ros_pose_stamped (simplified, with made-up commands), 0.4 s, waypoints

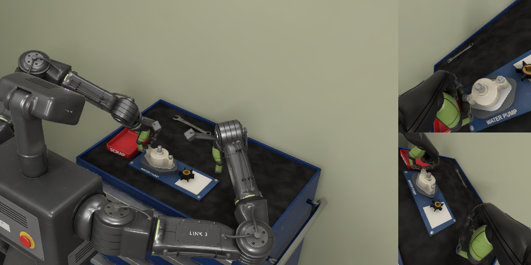R 486 -232 1097, -1 -1 -100, 85 52 -1, 9, tips 17 30 106, 18 64 108, 6 43 74, -10 40 66, -21 39 60. L 512 45 1020, -1 0 -100, -100 -6 1, 8, tips 18 -30 106, 18 -63 108, 7 -43 67, -9 -40 60, -21 -40 54. Base. Camera -595 -804 2111, 69 41 -59, 55 -84 6
right_pose: {position: {x: 0.4856, y: -0.2321, z: 1.0969}, orientation: {x: -0.490, y: -0.872, z: 0.006, w: 0.004}}
right_gripper: {position: 0.0090}
right_thumb: {thumb_x: 0.0172, thumb_y: 0.0298, thumb_z: 0.1060}
right_index: {index_x: 0.0178, index_y: 0.0641, index_z: 0.1078}
right_middle: {middle_x: 0.0061, middle_y: 0.0435, middle_z: 0.0741}
right_ring: {ring_x: -0.0099, ring_y: 0.0400, ring_z: 0.0661}
right_little: {little_x: -0.0209, little_y: 0.0388, little_z: 0.0597}
left_pose: {position: {x: 0.5118, y: 0.0451, z: 1.0196}, orientation: {x: 0.729, y: -0.684, z: -0.005, w: 0.003}}
left_gripper: {position: 0.0082}
left_thumb: {thumb_x: 0.0179, thumb_y: -0.0299, thumb_z: 0.1061}
left_index: {index_x: 0.0182, index_y: -0.0631, index_z: 0.1079}
left_middle: {middle_x: 0.0065, middle_y: -0.0431, middle_z: 0.0669}
left_ring: {ring_x: -0.0093, ring_y: -0.0403, ring_z: 0.0598}
left_little: {little_x: -0.0215, little_y: -0.0405, little_z: 0.0538}
base: {forward: 0.0000, left: 0.0000, turn_left: 0.000}

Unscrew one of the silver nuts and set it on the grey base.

right_pose: {position: {x: 0.4859, y: -0.2327, z: 1.0966}, orientation: {x: -0.490, y: -0.872, z: 0.006, w: 0.005}}
right_gripper: {position: 0.0091}
right_thumb: {thumb_x: 0.0173, thumb_y: 0.0297, thumb_z: 0.1060}
right_index: {index_x: 0.0175, index_y: 0.0636, index_z: 0.1078}
right_middle: {middle_x: 0.0065, middle_y: 0.0435, middle_z: 0.0742}
right_ring: {ring_x: -0.0100, ring_y: 0.0401, ring_z: 0.0665}
right_little: {little_x: -0.0206, little_y: 0.0388, little_z: 0.0597}
left_pose: {position: {x: 0.5131, y: 0.0436, z: 1.0203}, orientation: {x: 0.436, y: -0.900, z: -0.001, w: 0.004}}
left_gripper: {position: 0.0051}
left_thumb: {thumb_x: 0.0179, thumb_y: -0.0332, thumb_z: 0.1061}
left_index: {index_x: 0.0181, index_y: -0.0591, index_z: 0.1079}
left_middle: {middle_x: 0.0065, middle_y: -0.0431, middle_z: 0.0747}
left_ring: {ring_x: -0.0099, ring_y: -0.0403, ring_z: 0.0663}
left_little: {little_x: -0.0216, little_y: -0.0392, little_z: 0.0589}
base: {forward: 0.0000, left: -0.0001, turn_left: 0.000}
